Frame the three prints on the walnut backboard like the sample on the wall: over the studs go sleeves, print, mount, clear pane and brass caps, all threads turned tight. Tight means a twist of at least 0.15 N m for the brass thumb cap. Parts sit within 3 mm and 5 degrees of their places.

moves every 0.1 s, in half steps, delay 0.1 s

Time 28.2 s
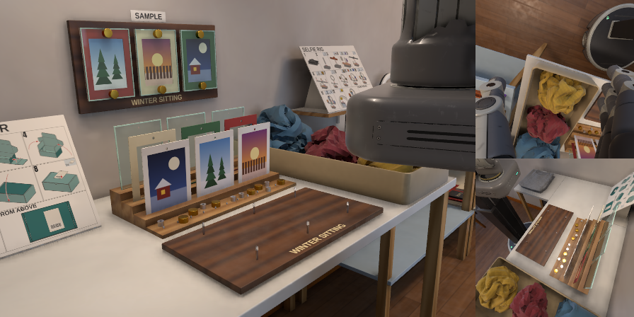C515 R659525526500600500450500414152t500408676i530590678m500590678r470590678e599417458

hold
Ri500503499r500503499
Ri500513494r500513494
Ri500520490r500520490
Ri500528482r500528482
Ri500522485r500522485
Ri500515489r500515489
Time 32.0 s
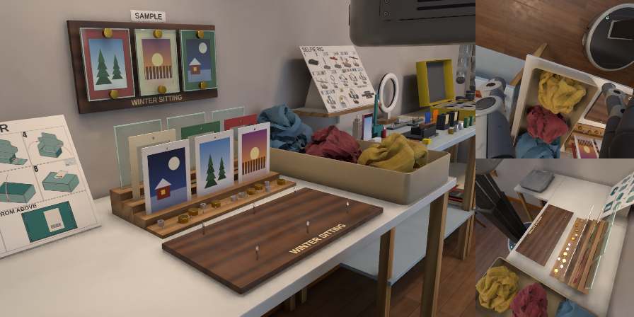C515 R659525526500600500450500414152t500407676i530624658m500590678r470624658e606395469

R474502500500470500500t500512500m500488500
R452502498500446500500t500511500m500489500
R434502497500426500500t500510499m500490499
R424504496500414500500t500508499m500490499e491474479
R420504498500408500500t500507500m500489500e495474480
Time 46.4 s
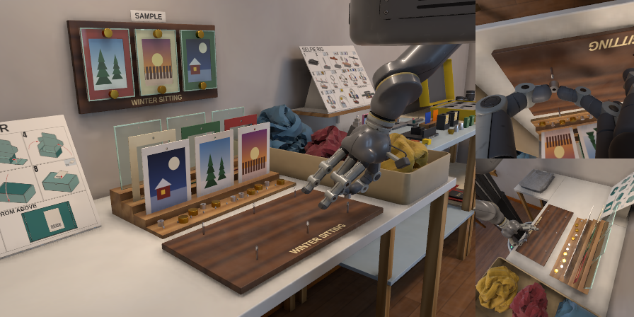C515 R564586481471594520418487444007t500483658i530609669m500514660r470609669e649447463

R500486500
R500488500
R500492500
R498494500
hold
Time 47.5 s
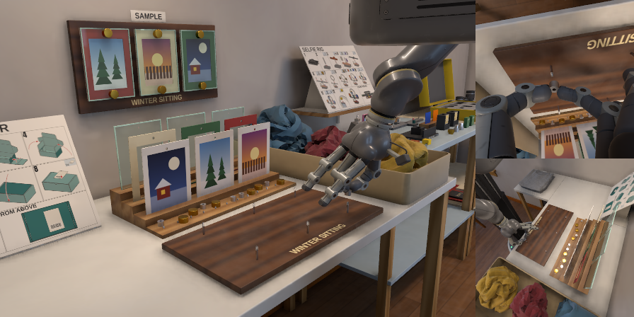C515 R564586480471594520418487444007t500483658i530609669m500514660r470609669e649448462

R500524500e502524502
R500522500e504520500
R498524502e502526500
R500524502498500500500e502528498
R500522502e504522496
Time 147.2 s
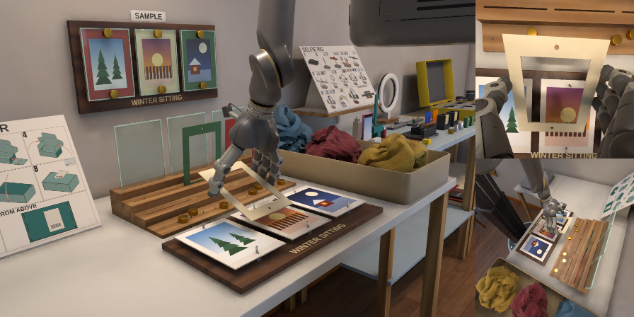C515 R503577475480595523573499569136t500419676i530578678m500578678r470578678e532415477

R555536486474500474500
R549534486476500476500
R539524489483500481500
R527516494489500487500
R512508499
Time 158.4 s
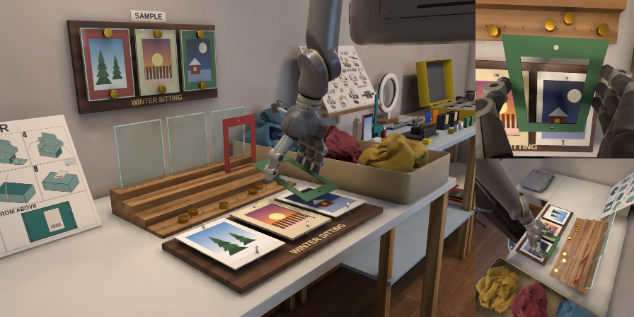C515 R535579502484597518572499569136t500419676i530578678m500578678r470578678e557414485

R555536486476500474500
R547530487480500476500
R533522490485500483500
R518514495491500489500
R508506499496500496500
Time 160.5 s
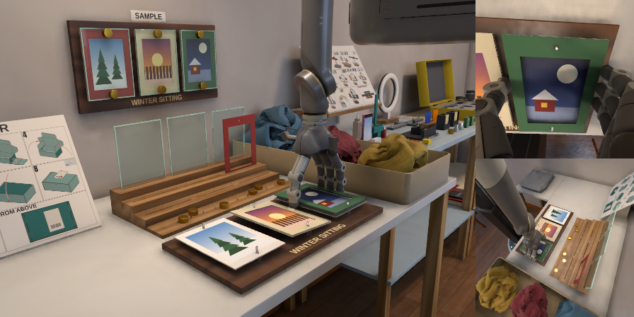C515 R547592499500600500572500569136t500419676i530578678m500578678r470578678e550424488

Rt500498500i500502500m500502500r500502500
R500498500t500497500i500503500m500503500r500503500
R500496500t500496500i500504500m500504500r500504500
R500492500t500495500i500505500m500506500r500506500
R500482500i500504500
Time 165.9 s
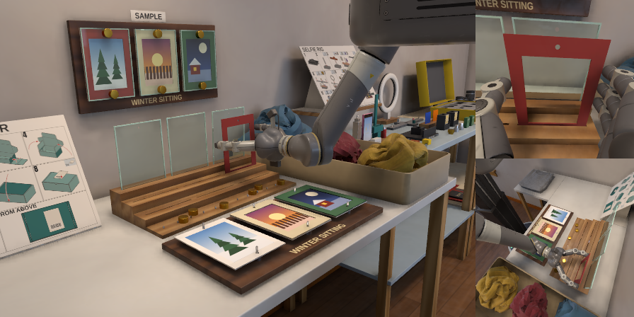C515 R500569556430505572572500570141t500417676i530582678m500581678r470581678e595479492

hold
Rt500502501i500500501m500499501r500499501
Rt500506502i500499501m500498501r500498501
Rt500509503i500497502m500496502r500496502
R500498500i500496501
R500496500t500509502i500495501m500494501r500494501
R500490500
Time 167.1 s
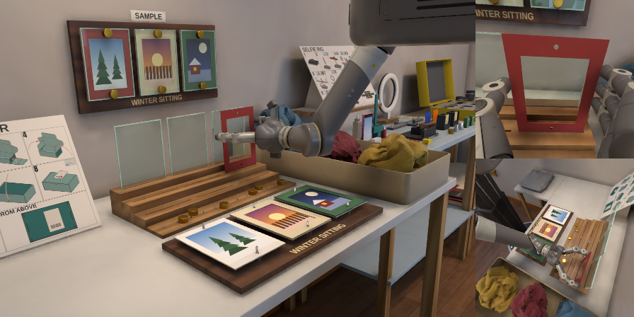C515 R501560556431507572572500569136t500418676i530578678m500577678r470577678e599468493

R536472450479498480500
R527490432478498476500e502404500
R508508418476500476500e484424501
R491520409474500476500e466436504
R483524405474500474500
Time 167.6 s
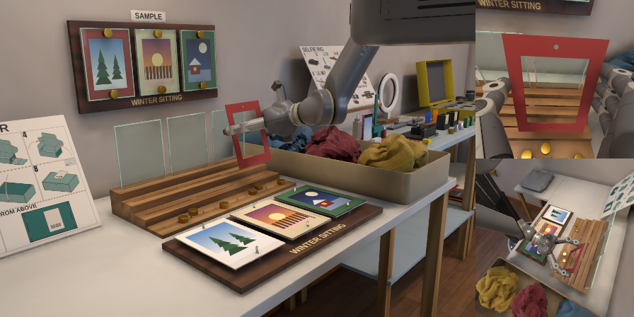C515 R507557538435534568572500570136t500418676i530578678m500577678r470577678e598445493

R479522404474500474500
R477520404474500474500
R477520404474500474500
R477522404474500474500
R477524404474502474500
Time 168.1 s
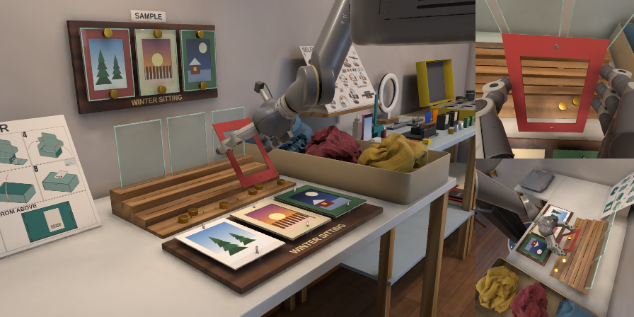C515 R502563511447564556572499570136t500418676i530578678m500577678r470577678e580432493

R477526404474502474500
R477528404472500474500
R477528406472500474500
R477530404474500474500
R475532404474500474500
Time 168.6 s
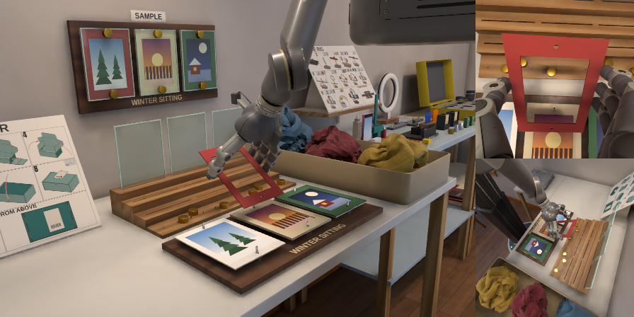C515 R497571485465586537572499569136t500418676i530578678m500577678r470577678e553424488

R475534406474500474500
R477534408474500474500
R478534412476500476500
R478532416476500478500
R480530422478500478500e404500435
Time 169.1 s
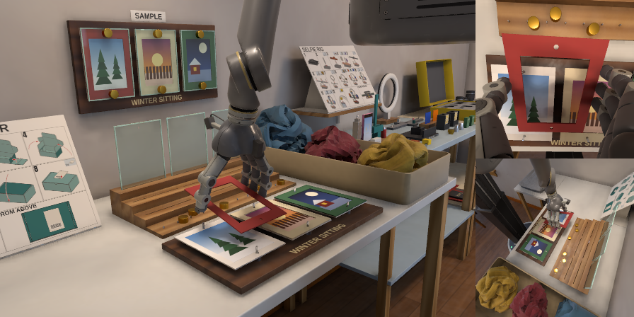C515 R493581459487598516572498569136t500418676i530578678m500577678r470577678e524422475

R481528430480500478500e411502431
R486522445485500485500e432504443
R489514465491500491500e459504463
R495506484494500496500e481502483
hold
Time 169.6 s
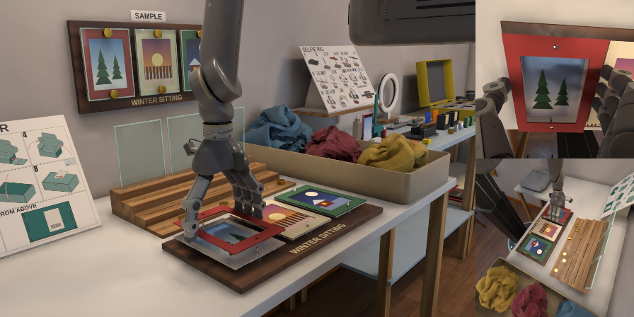C515 R489587443501600502572498569136t500418676i530578678m500577678r470577678e509423462

hold
R502504502500500498500
R502510502502500496500
R502514500
R500514500502500498500
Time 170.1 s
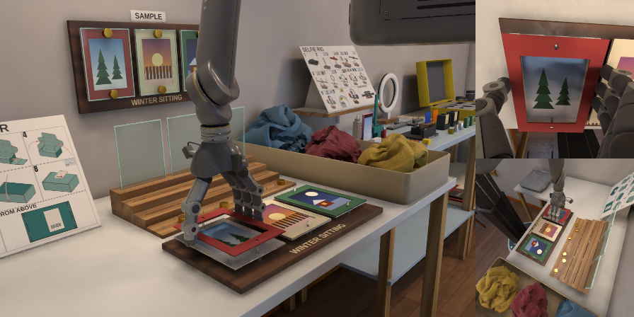C515 R489588444503600502572496569136t500418676i530578678m500577678r470577678e508425462

R500514502
R500514502
R500512500
R502510500
R502506500
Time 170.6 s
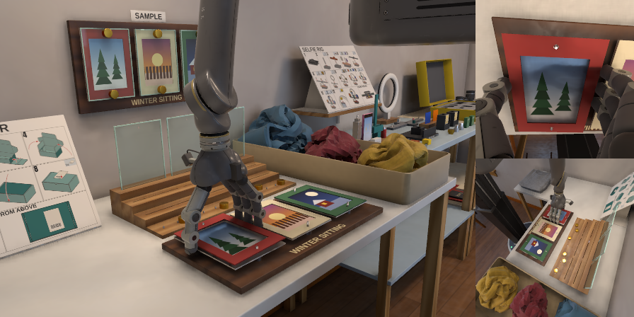C515 R489592444503600503572496569136t500418676i530578678m500577678r470577678e506428462

hold
hold
R500498500t500507502i500498500m500496501r500497501
Rt500502500i500499500m500499500r500499500
R500498500t500499500i500501500m500501500r500501500
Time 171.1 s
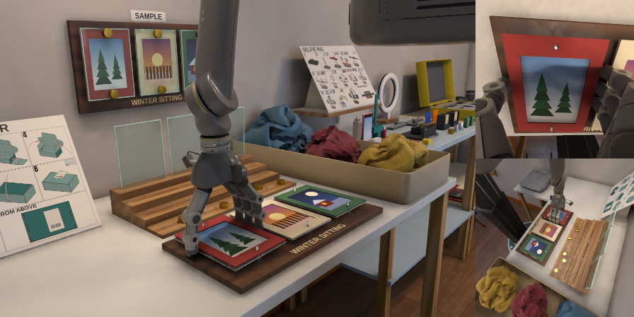C515 R489592444503600503572496569136t500418676i530578678m500578678r470578678e506428462

R500498500t500498500i500502500m500502500r500502500
R500496500t500497500i500504500m500503500r500503500
R500492498t500496500i500504500m500504500r500504500
R500482498t500496500i500505500m500506500r500506500
R500470500
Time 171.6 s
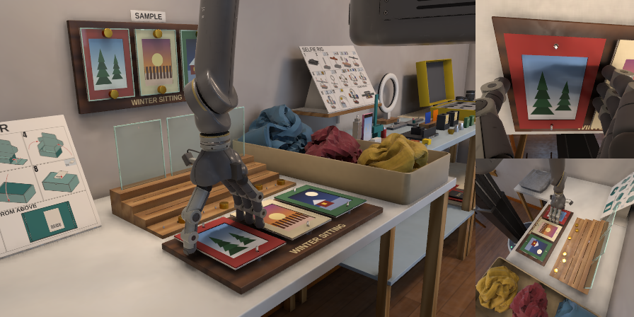C515 R489590444503600503572496569147t500413676i530583678m500583678r470583678e507426461

R500464502
R502466500
R502480500
hold
hold
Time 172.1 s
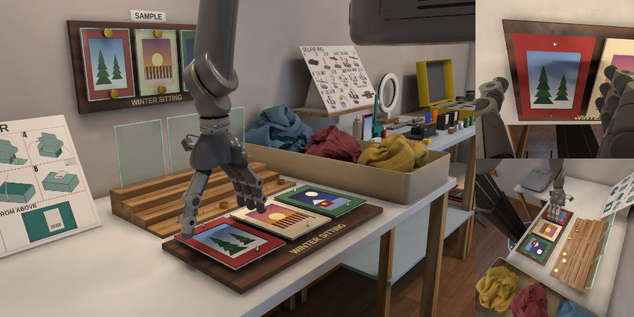C515 R489583444503600503572496569151t500412676i530585678m500586678r470586678e508419459

hold
hold
R491492507506500504500t500503501i500499501m500498501r500498501e502492498
R485484519511500511500t500506502i500497501m500496501r500497501e512488505
R476472532519498517500t500502500i500499500m500498500r500499500e530488524
R462462547526498524500t500504501i500498500m500498500r500498500e542488535
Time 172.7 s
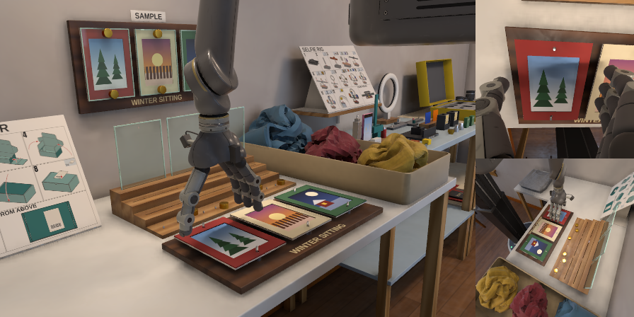C515 R487581447498600509572495569145t500415677i530584679m500584678r470584678e512417462

R454456557530500530500t500506502i500497501m500498501r500497501e543496537
R450454558534500535500t500507502i500496501m500496501r500496501
R448456558535498537500t500498499i500501500m500500499r500501500
R447458560536498535500t500499500i500500499m500499500r500499500
R449460562536498535500t500496498m500501499r500500499
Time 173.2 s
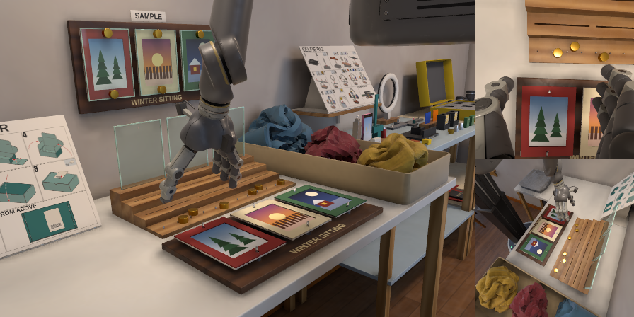C515 R473568463469587537572496569138t500419678i530582679m500581678r470582679e520418469

R449464560535498537500t500500499i500500499m500499501r500500499e504542524
R449468560535498537500t500499499m500501500e502554526
R449472562536500535500t500499499e500562526
R449480562536500535500e492574522
R449490562536498535500
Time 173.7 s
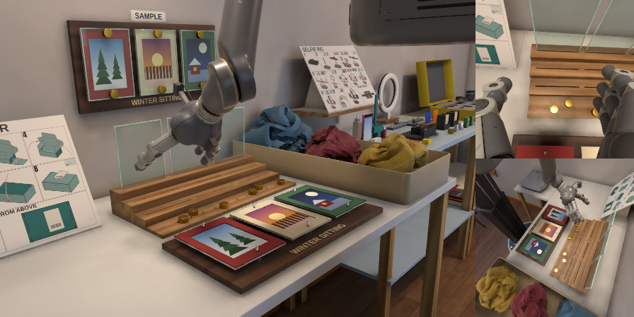C515 R457558481444557560573499569141t500417676i530582678m500581679r470582678e520432475

R449504564536498535500
R451516563534498535500
R458526555532500530500
R465532546528500526500
R476528530521500520500
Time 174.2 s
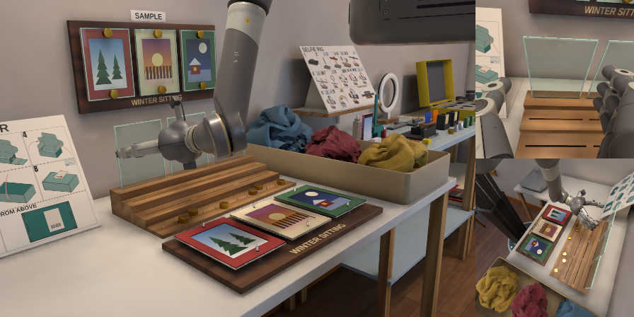C515 R443560497431517571572500570142t500417676i530582678m500582678r470582678e518461478

R487520517513500511500
R495512508508500505500
hold
R500502500
hold
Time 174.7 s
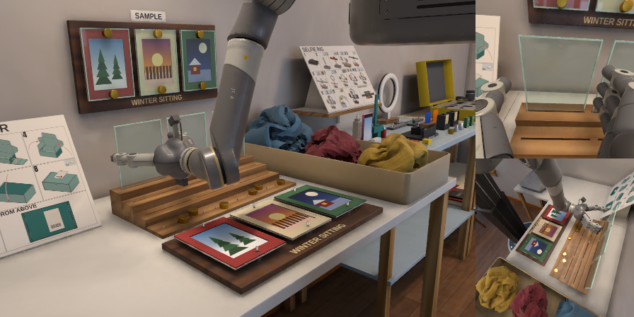C515 R440563501430505571572500570142t500417676i530582678m500582678r470582678e518469477

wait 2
R498500504
R493502510
R487502513
R485502515
R485500519
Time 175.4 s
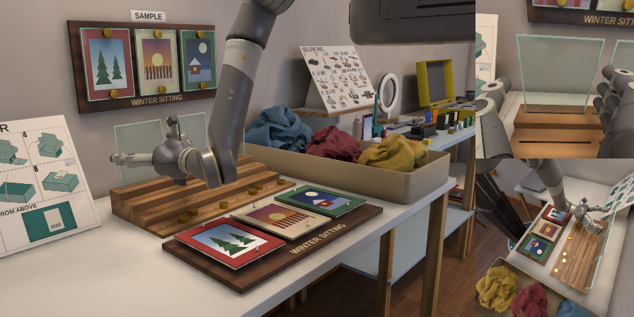C515 R438563503430505571572500570142t500417676i530582678m500582678r470582678e517469476

R487500519
R489500515
R491500511
R493500510
R495500510
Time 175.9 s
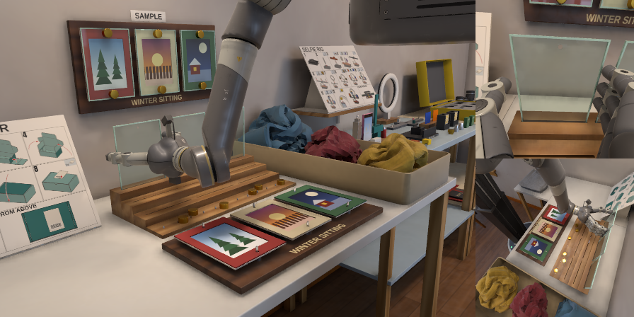C515 R435564507430505572572500570142t500417676i530582678m500582678r470582678e516468475

R497500508
R500500506
hold
hold
hold
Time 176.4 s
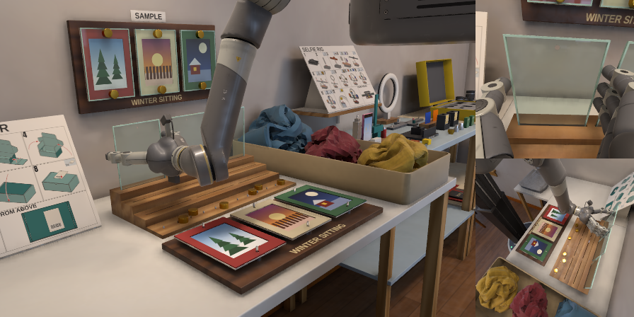C515 R434564509430505571572500570140t500417676i530581678m500581678r470581678e516468475

Rt500505500i500495500m500496500r500495500
hold
Ri500495500m500496500r500495500
Rt500500501i500499501m500501500r500499501
Rt500504502i500498501m500499501r500498501
Rt500507502i500496501m500498501r500496501
Rt500509502i500495501m500496501
R500496500i500495501r500495501
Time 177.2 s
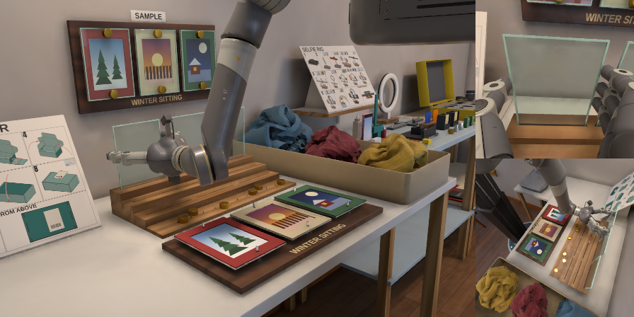C515 R434564509430505571572500570137t500419676i530579678m500579679r470579678e516468475

R500484500i500495501m500496501r500495501
R498468500
R500456498498500498500e498454504
R507450492496500496500e500434504
R519454481491500491500
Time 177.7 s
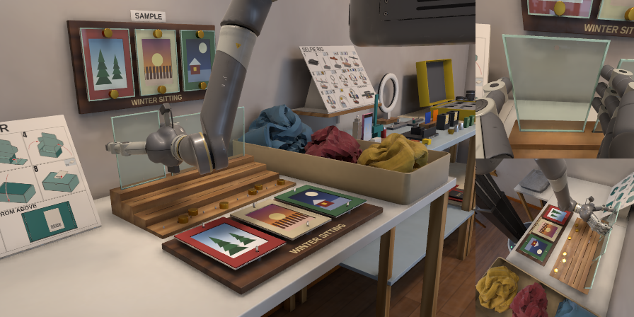C515 R435555508430507571571499570136t500419676i530578678m500579679r470578678e516458476

R538464469483500487500
R561482464477500480500
R576500471476502476500
R586518482476502476500
R591528493476500476500
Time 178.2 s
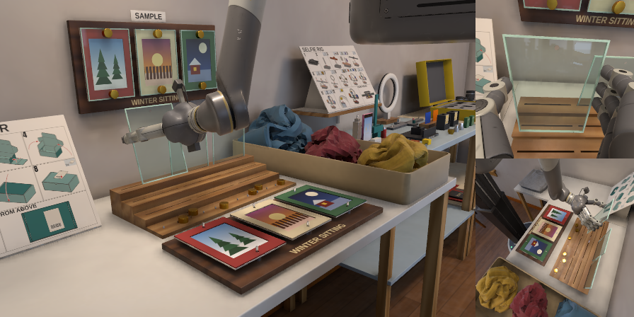C515 R452552500435534568572500569136t500419676i530578678m500579679r470578678e522436478

R594532499474500474500
R596532501474500474500
R596532499474500474500
R594532499474502474500e527450494
R594532499474502474500e525454492
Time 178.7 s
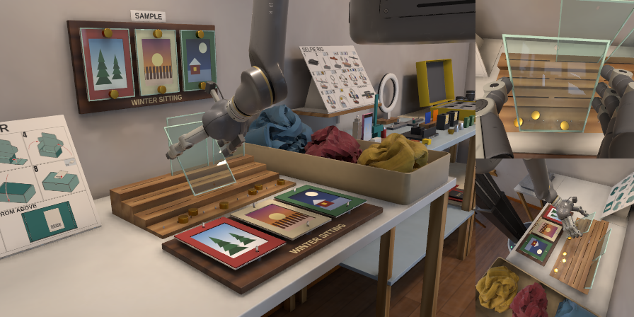C515 R479562500447564556572500569136t500419676i530578678m500579679r470578678e531422479

R594532499474500474500
R594530501474500474500
R594530501474500474500
R594530499474500474500
R594530501474502474500
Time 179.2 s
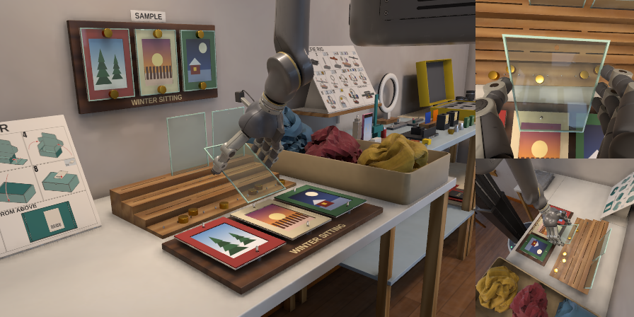C515 R506571499465586537572499570136t500419676i530578678m500579679r470578678e540414479

R592532501474502474500
R592534501474500474500
R588532502474500474500
R586532502476502476500
R578530500478500478500
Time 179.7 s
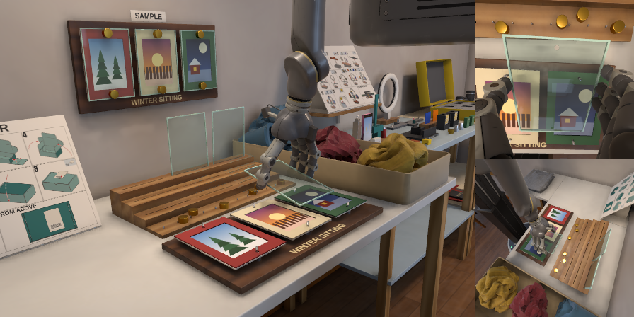C515 R532581499487598515572499569136t500419676i530578678m500579679r470578678e547414483

R574530499480500478500
R560524502483500481500
R542516501487500487500
R524508500492500493500
hold
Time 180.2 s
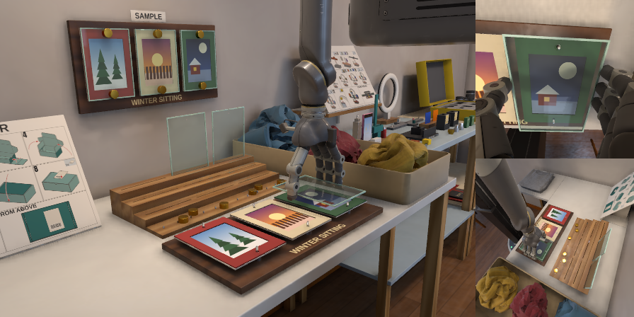C515 R547586499501600501572499569136t500419676i530578678m500579679r470578678e549419486

R502500500500500498500
hold
hold
R500504500
R498508502498502502500
